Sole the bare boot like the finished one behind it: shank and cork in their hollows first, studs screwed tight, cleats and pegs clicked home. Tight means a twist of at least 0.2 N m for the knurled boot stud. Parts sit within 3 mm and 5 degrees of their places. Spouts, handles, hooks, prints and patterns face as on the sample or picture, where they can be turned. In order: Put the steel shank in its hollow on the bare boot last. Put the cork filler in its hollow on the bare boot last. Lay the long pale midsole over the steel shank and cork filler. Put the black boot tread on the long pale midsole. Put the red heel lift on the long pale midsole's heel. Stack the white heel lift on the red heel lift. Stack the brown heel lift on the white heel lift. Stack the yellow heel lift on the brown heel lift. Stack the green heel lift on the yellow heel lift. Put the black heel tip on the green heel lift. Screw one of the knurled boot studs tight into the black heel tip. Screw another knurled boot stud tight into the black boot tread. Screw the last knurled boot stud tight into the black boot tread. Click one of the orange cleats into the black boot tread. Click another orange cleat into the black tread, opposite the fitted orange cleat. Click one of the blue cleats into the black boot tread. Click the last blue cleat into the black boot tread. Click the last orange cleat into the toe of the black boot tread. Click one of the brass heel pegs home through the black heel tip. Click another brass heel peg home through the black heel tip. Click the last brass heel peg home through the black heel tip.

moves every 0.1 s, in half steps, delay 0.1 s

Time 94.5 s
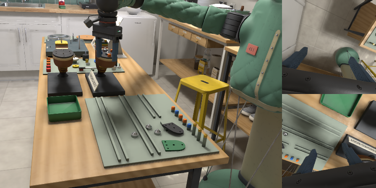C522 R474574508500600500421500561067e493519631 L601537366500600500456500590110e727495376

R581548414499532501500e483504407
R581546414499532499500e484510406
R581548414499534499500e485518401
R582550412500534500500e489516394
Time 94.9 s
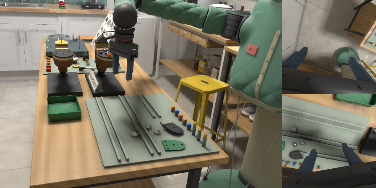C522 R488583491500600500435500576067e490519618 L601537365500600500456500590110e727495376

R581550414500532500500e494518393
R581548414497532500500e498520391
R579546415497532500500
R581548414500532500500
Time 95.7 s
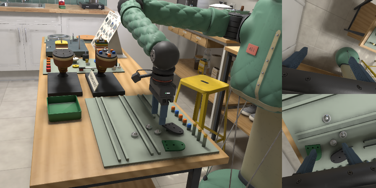C522 R523606452499600501479499598067e492528570 L601537365500600500456500590110e726494376

R545530452499512499500e517522429
R529520469
R519510482499502501500
R508504494
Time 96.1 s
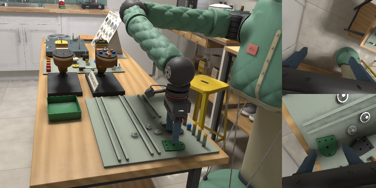C522 R531613442500600500486500599067e494530560 L601537365500600500456500590110e726494376

hold
hold
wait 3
R502496504
R500496506
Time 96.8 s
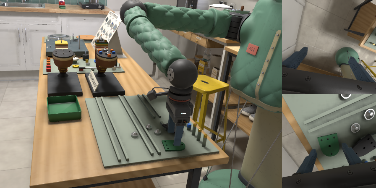C522 R532613441500600500486500599067e494530559 L601537365500600500456500590110e726494376

hold
hold
hold
R501508501
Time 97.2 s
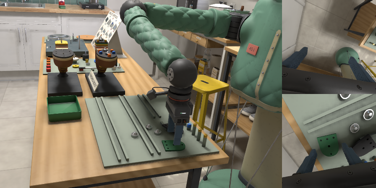C522 R532613442500600500486500599067e494530560 L601537366500600500456500590110e726494376

R500518500
R499524501
R499524501
R500522503
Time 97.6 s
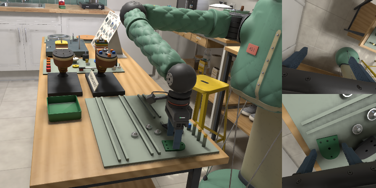C522 R532617442500600500486500599067e494532559 L601537365500600500456500590110e726494376

R503516503
R501506501
hold
hold
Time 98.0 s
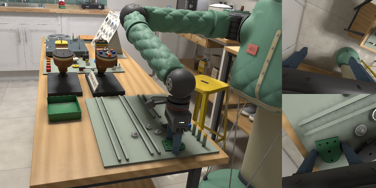C522 R532621441500600500486500599067e494534558 L601537366500600500456500590110e726494376

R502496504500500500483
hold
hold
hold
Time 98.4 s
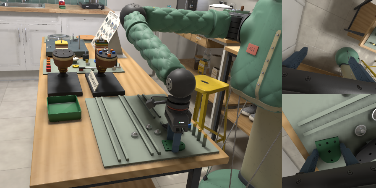C522 R532621442500600500486500599057e494534559 L601537366500600500456500590110e726494376

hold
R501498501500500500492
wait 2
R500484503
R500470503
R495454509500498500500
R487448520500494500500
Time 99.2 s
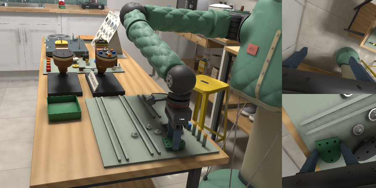C522 R531616442500600500486500599058e494532560 L601537365500600500456500590110e726494376

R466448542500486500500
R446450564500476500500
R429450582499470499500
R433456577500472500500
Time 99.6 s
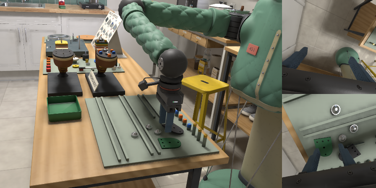C522 R523607451500600500474500596049e492528569 L601537366500600500456500590110e726494376

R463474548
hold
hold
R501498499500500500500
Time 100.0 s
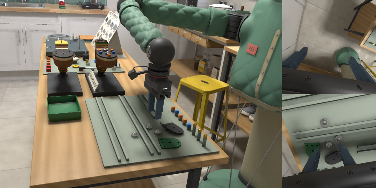C522 R517602459500600500464500593049e489526581 L601537366500600500456500590110e727494376

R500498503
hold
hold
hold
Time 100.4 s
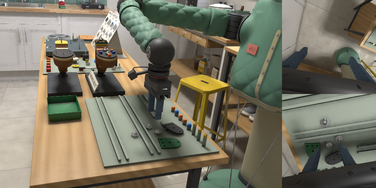C522 R516602459500600500465500594049e489526582 L600537366500600500456500590110e726494376

hold
R508504494500504500518
R518512484500510500500
R533524465500518500500
